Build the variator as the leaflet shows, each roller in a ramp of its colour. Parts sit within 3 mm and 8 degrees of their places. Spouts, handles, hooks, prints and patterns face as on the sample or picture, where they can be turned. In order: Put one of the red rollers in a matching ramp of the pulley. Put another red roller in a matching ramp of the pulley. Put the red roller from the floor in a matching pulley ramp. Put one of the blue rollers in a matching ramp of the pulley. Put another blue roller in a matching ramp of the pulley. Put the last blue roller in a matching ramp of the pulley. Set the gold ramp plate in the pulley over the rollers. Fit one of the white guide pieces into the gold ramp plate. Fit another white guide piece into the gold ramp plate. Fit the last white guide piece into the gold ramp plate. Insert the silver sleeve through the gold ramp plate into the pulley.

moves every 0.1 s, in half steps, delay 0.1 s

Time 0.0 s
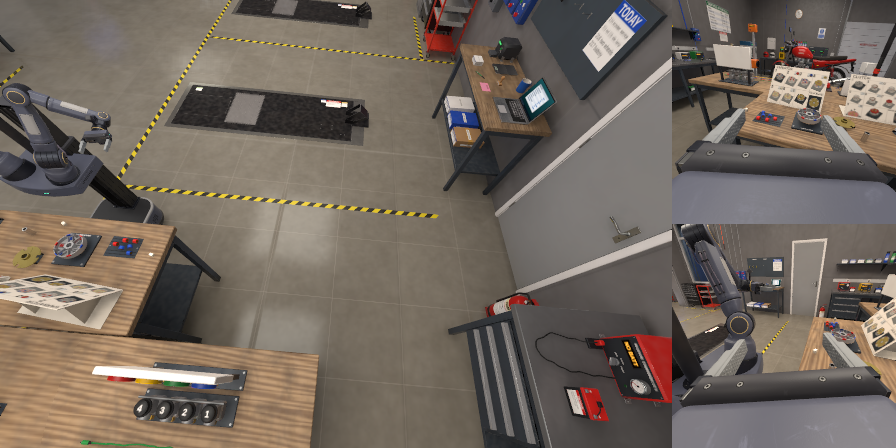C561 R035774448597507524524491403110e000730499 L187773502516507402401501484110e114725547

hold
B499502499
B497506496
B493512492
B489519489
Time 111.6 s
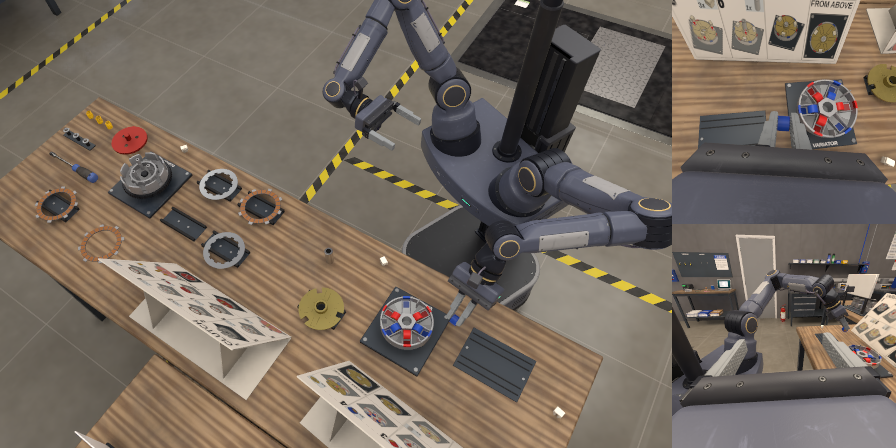C557 R525761492577507436437491423110e523716581 L544797377459578453425500566017e648748408

L445502540496462504500e396474489
L447506538496462504500e392490487
L445510538496460504500e382502486
L447520538496462502500e378514488
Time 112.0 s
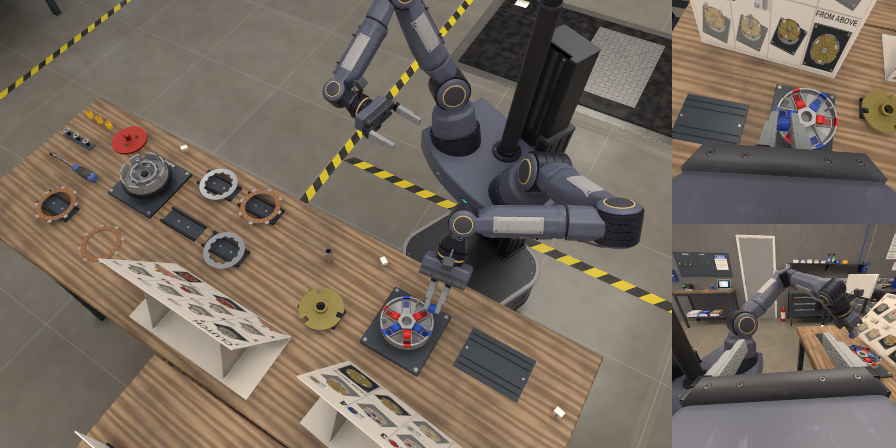C557 R525761492577507436437491423110e523716581 L532798385472576441410500543017e627742406

L449528538494462502500e376524492
L457536533494462502500
L467548525496462502500
L479544517496470502500
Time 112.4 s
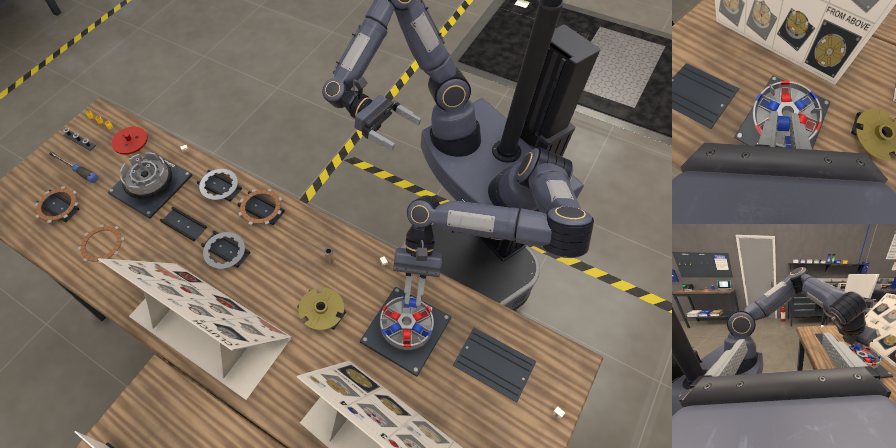C557 R525761492577507436437491423110e523716581 L521805392489573433401500516017e603746404

L494522510498486500500
hold
hold
hold
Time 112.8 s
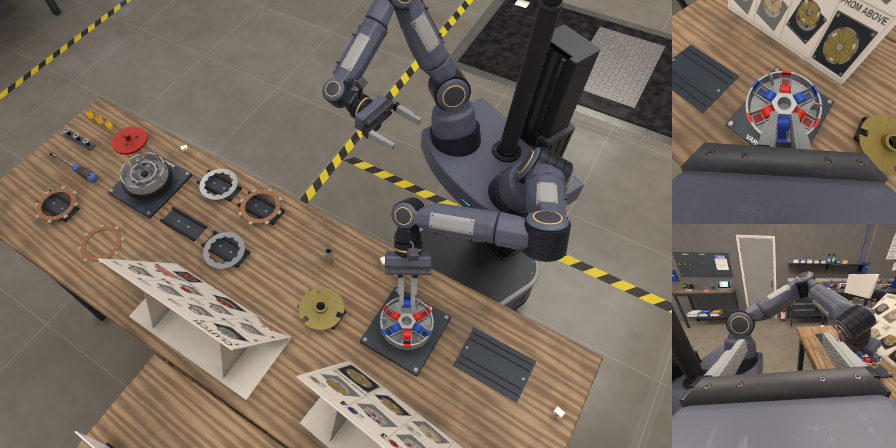C557 R525761492577507437437491423110e523716581 L520809393496572431400500506017e593750405

L500498500
L500500500
L502512500
L502524500
L502528500
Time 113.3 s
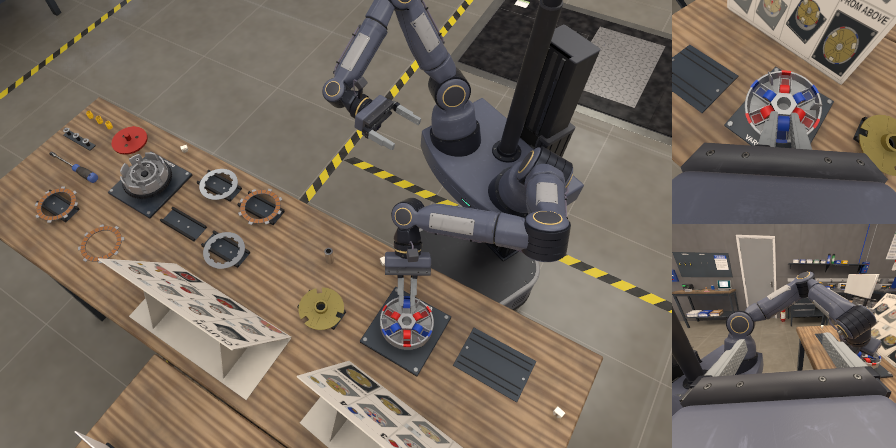C557 R525761492577507437437491423110e523716581 L519810393496573431400500506017e593751404

L502524502
L502514502
hold
hold
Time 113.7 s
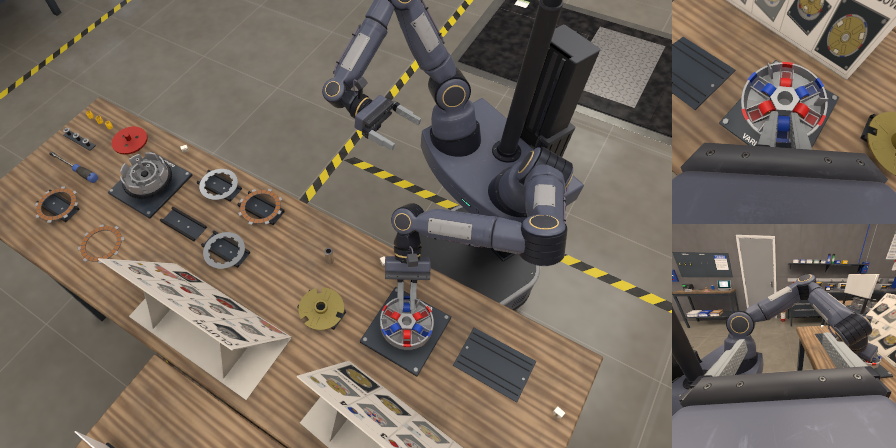C557 R525761492577507437437491423110e523716581 L519815393496572431400500506017e592753404

hold
L502498502500500502510
L502498502500500502507
L502498500500500500500
hold
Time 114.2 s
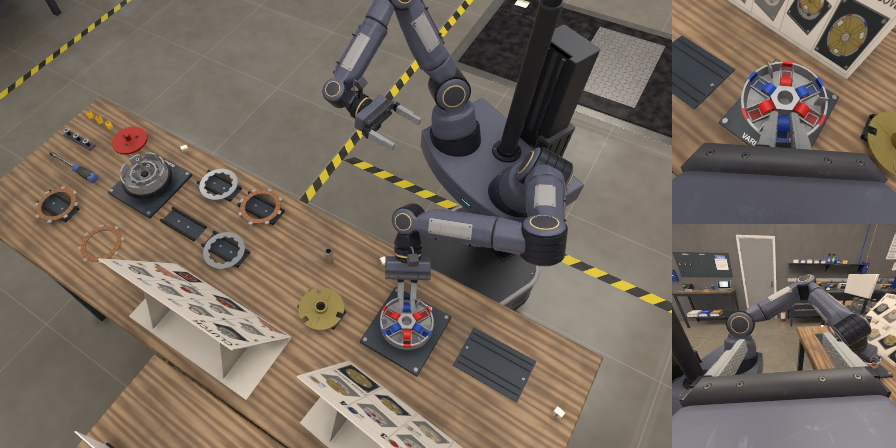C557 R525761492577507437437491423110e523716581 L520815393495573431400500506024e592753404

hold
hold
L502488502
L502470502
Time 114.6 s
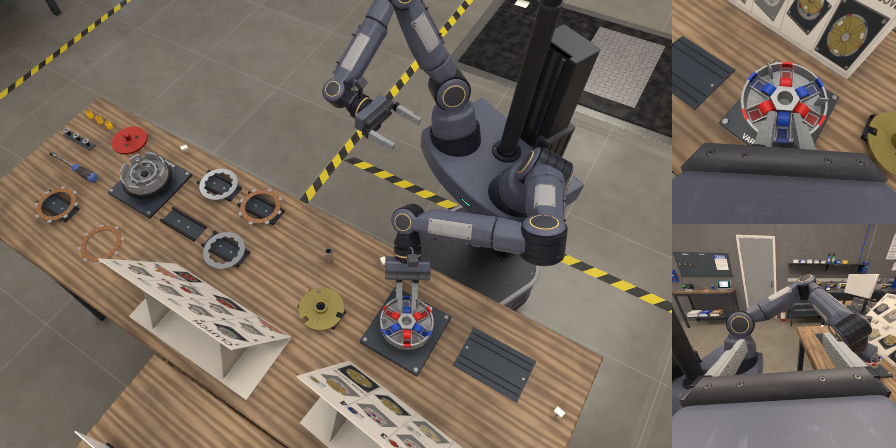C557 R525761492577507437437491423110e523716581 L520815393496573431400500506024e592753404

L478460503498504500500e488494508
L434464508498508500500e454508515
L400478511498512500500e427520522
L390488513498514502500e421524528
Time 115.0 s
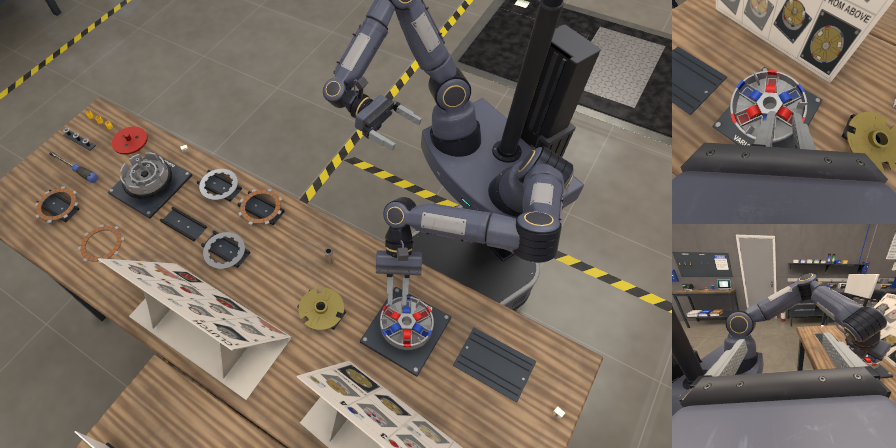C557 R525761492577507436437491423110e523716581 L511809394493572431401500510024e588752405

L386496512496516502500e419530531
L388502512496516502500
L388510512496516502500
L388518512496516502500
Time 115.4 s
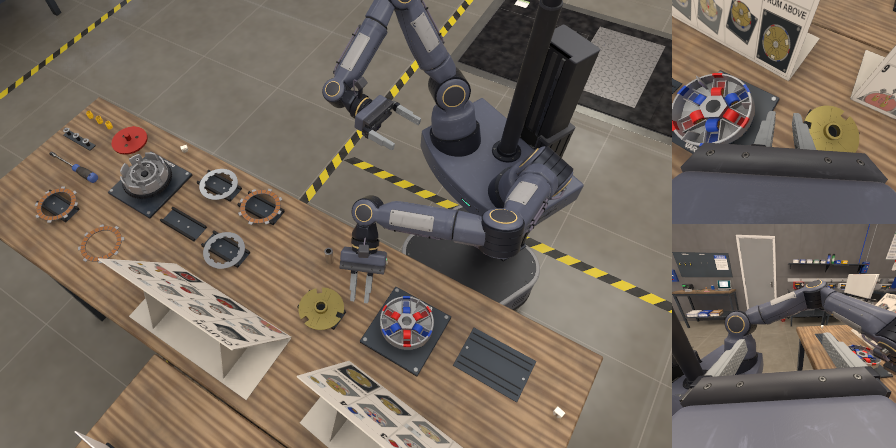C557 R525761492577507437437491423110e523716581 L484809397485571431402500522024e567759414

L392530513496516502500
L402546511498514504500
L428542508498512504500
L466524505
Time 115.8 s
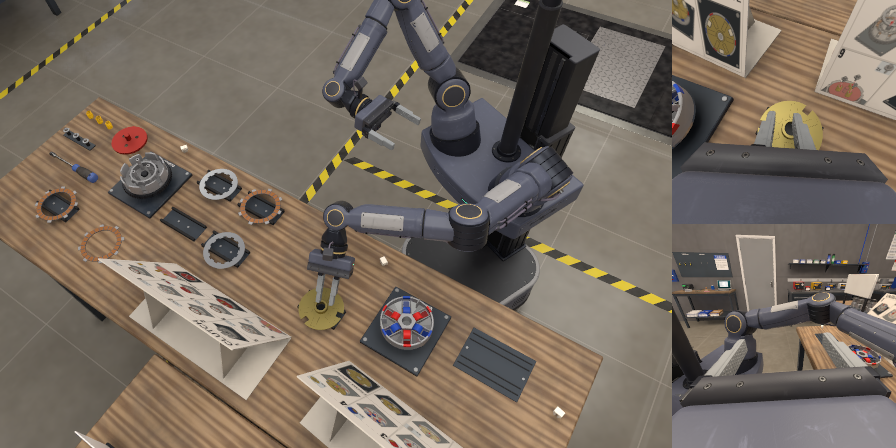C557 R525761492577507436437491423110e523716581 L464817399478569432405500531024e554769424

hold
L502498500
hold
hold
hold
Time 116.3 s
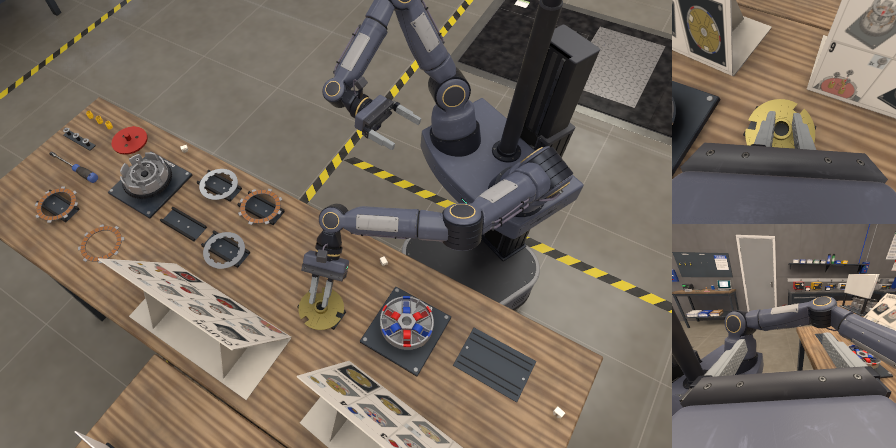C557 R525761492577507437437491423110e523716581 L462818399476569431405499532024e553769425

hold
hold
L502500498
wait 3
L504498502500500500524
hold
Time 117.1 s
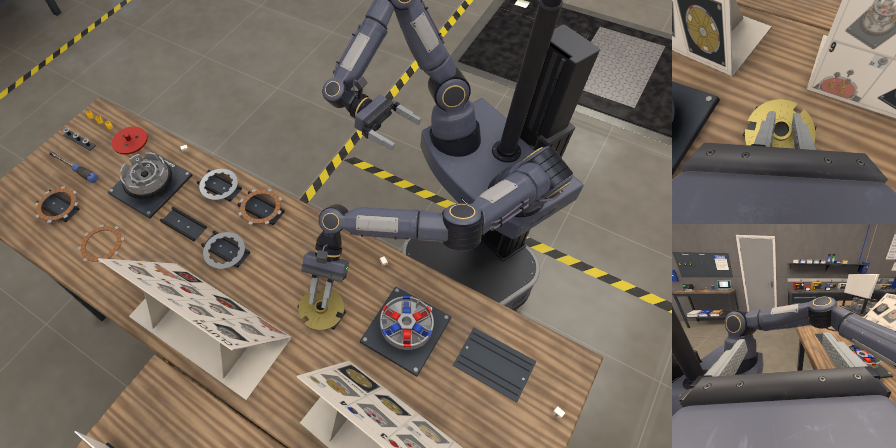C557 R525761492577507437437491423110e523716581 L462818399476569431405499532024e553769424

hold
hold
hold
L502498500
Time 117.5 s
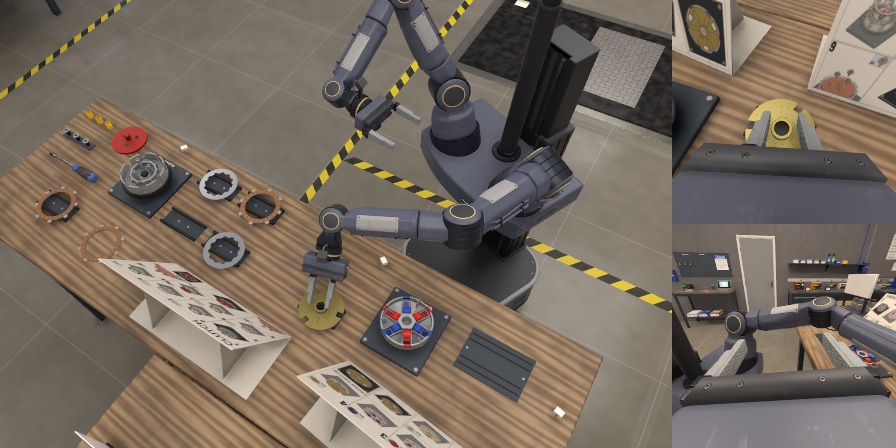C557 R525761492577507437437491423110e523716581 L462818399477569431405499532045e553769424

hold
L502498500
L504508500
L506524502
L508534504
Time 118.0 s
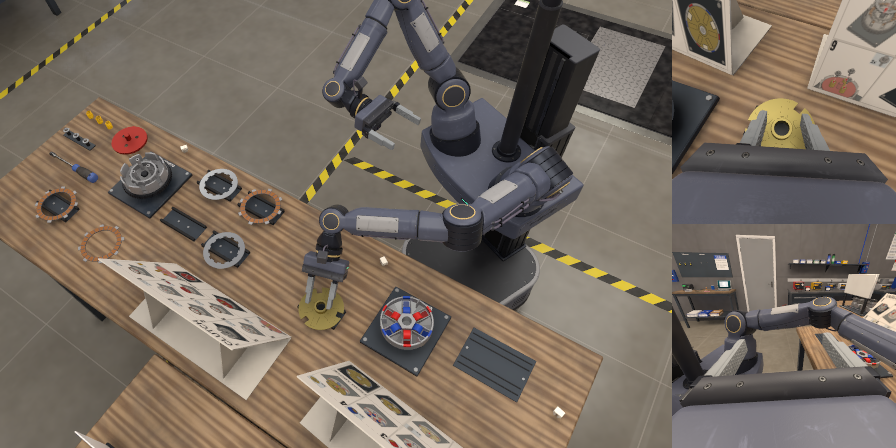C557 R525761492577507437437491423110e523716581 L463819399476569431405499532048e553770424

L506532502
L504522500
hold
L502500500
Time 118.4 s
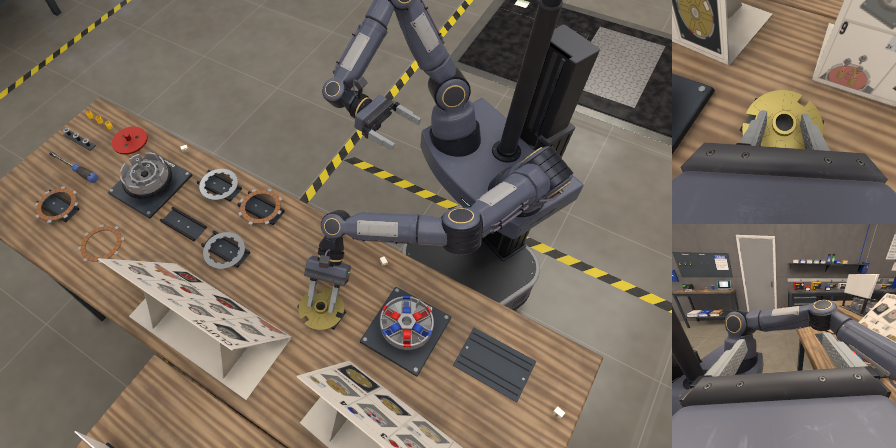C557 R525761492577507437437491423110e523716581 L463825399477569431405499532048e553772423

hold
hold
L502498500500500498478
hold
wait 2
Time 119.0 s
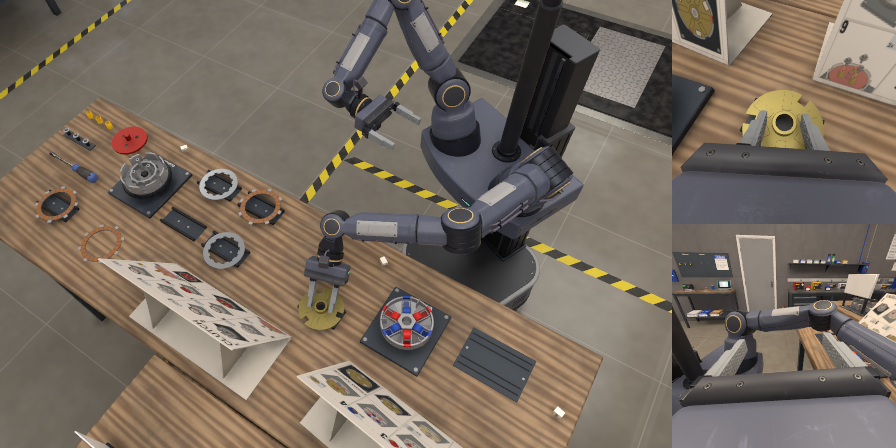C557 R525761492577507437437491423110e523716581 L463825399477569431405500532036e553773424

hold
hold
L502490500
L502476500
L516452497500508502500
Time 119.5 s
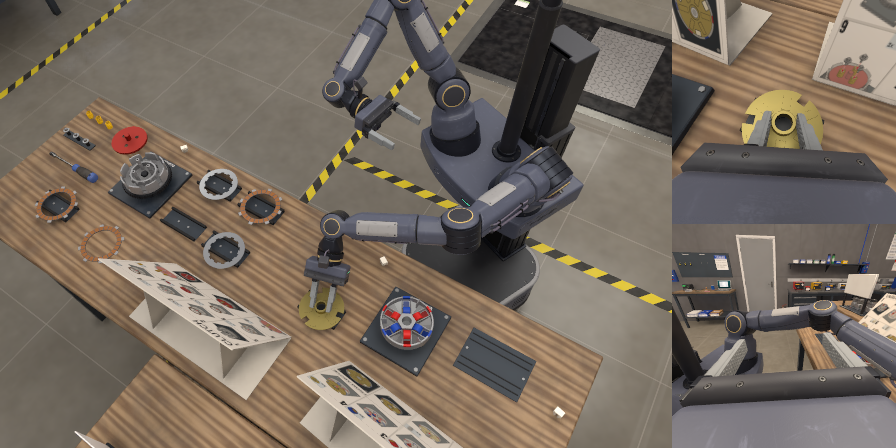C557 R525761492577507437437491423110e523716581 L463825399477569432405501532035e553772424

L538432491500520502500
L565426482500528500500
L577438478500532500500e604450431
L587452475498532500500e618458434
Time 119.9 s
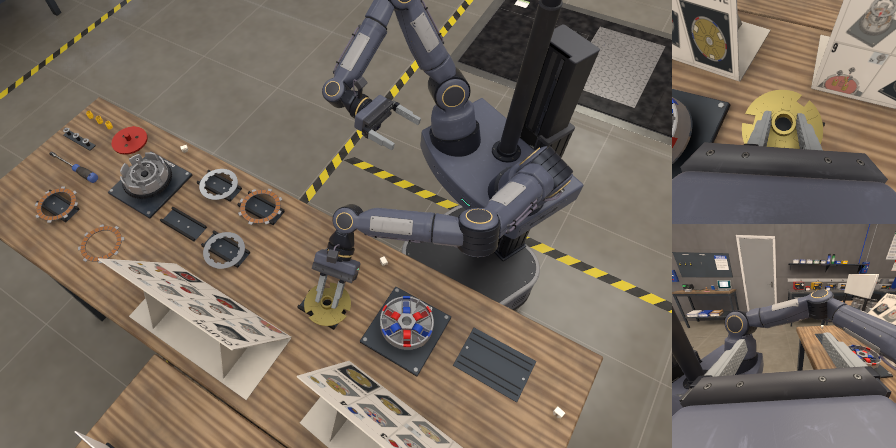C557 R525761492577507437437491423110e523716581 L470813397469569435410500543035e564763416

L593464475498532500500
L595472475500532500500
L597480475500532500500
L599486473500532500500
